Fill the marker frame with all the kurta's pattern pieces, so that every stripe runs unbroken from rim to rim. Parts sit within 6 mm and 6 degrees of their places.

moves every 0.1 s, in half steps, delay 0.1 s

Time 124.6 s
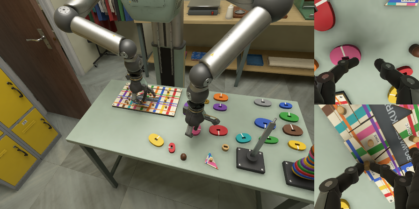C545 R466655414500600500569500573007t500487645i523578645m500512646r477578645e403553436 L527659362500600501441501419026t500523645i523398629m500479647r477401632e580543389

R539500562500498500500e535486485 L551498398500460500500
R531504550500498500500e532492488 L543498413499466501500
R523512535e522506494 L534500433497474500500r500496496
R511524522 L521506457499484499500
R502528511 L508510476499490499500
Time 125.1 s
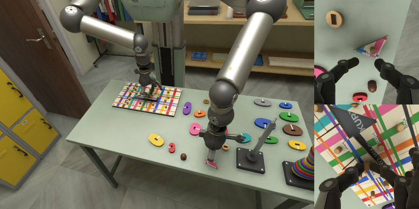C545 R476657428500600500567500574007t500487645i523578645m500512646r477578645e410553434 L540659335499600501474501404026t500523645i523398629m500479647r477401633e575544386

R500520506 L502508493r500496496
hold
L501498501
Lr500496496
hold
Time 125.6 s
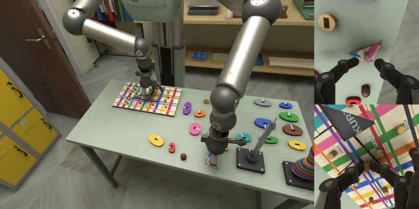C545 R476661429500600500567500574007t500487645i523578645m500512646r477578645e411556434 L541661332500600501476500403026t500523645i523398629m500479647r477402633e572546385

R499498501500498500500 L498500504t500498500m500502500
R499500501 L498510504t500495500m500505500
R500504503500498500500 L500522503t500495500m500505500
R500508503500498500500 L500526503t500495500m500505500
R500510503 L500520503t500495500m500506500
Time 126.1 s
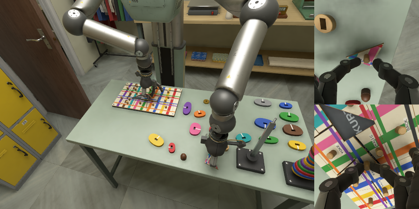C545 R476662429500600500566500575007t500487645i523578645m500512646r477578645e411556434 L541665332500600501476501403018t500519645i523398629m500483647r477402633e571547385

R501508501 L500510503t500495500m500505500
R501506501t500506498m500490497 L500504503t500495500m500506500
R501504501t500502499m500497499 Lt500495500m500506500
R501502501t500499500m500501500 Lt500498499m500504498
R501502501 Lt500495498i500503503m500508496r500497497
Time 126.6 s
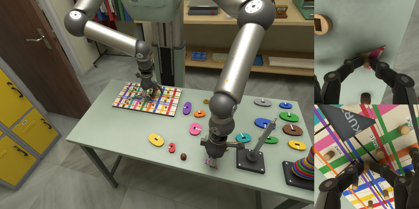C545 R477664429500600500566500575008t500487645i523578645m500512646r477578645e412557434 L541667332500600500476500403008t500514646i523398629m500488648r477402633e570550385

Rt500499500m500501500 Lt500492496i500506505m500513493r500501501
Rm500501500 Li500506505r500504503
Rt500497500m500503500 Lt500491496i500506505m500514494r500505504
Rt500493500i500508496m500507500r500508496 Li500506505r500505504
Rt500492500i500514492r500514492 Li500507505m500513495r500505504
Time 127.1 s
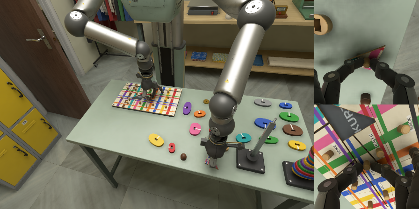C545 R477664429500600500566500575013t500484645i523578645m500515646r477578645e412558434 L541667332500600500476500403007t500513645i523404635m500489646r477406637e570550385

Ri500517489r500514492 Li500506504
Ri500513491r500513491
R500496503i500511492r500511492 L498494504t500492497i500505503
R498482504r500509493 L498480504
R496466504i500505496r500506495 L495462510500496500500i500505503
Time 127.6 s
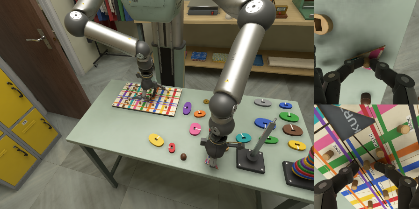C545 R477663429500600500566500575026t500477645i523598633m500521647r477598633e412558434 L541667332500600501476501403007t500513645i523412641m500489647r477412641e570549385

R480462507i500503497 L483456523500490500500
R462464512 L466456543500480500500
R435472518r500501499 L443468572500466500500
R415476525 L424480595500454500500
R404478527 L415488606500448500500e501504501
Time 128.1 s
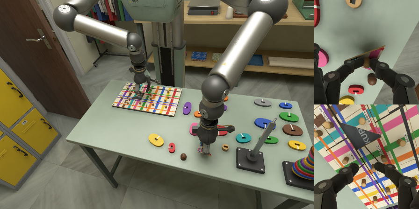C545 R466655431500600500566500575026t500477645i523602629m500521647r477602629e403552436 L532657344500600500496500400007t500513645i523416643m500489647r477413641e576545387

R401478527 L413494610500446500500
R399476528e412464552 L411498611501444501500
R402476528e413462559 L413500610503444500500
R401476527 L411498614503444500500
R401478527 L411498611500444500500
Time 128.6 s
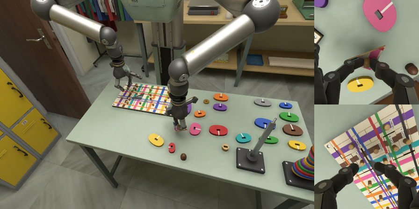C545 R442649438500600499566500575026t500477645i523602629m500521647r477602629e378543449 L511656370500600500541500409007t500513645i523416643m500489647r477413641e573548386

R399478528 L411498611500444500500
R402478528 L411498611500444500500e412528485
R404478527 L411498611501446501500e395510484
R401478527 L411498611501444501500e376498487
R401476527 L413498610500444500500e361490495
